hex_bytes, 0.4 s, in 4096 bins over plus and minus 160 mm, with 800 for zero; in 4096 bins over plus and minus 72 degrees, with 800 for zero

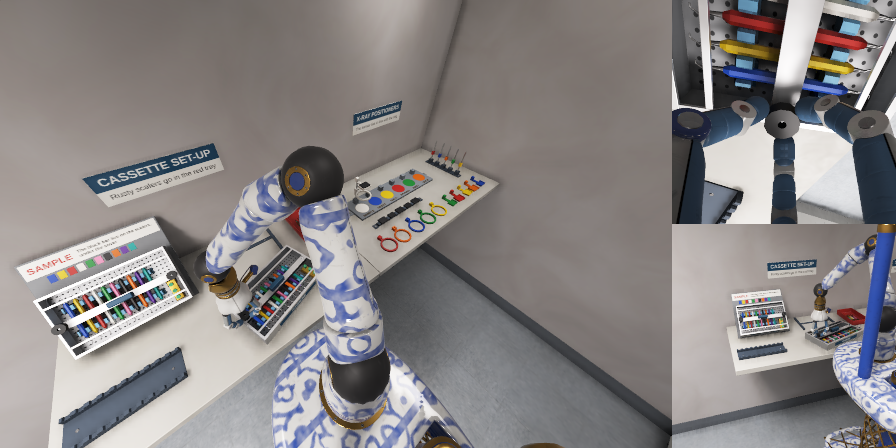R -274 669 285, 0 100 0, 60 0 -80, 26, tips 0 -21 147, 16 9 147, -20 12 146. Base. Camera 733, 0 71 71, 100 0 0

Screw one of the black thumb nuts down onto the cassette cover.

80680C8088057FFC7EF278008937C076C7B37A08A779F7A7800800800
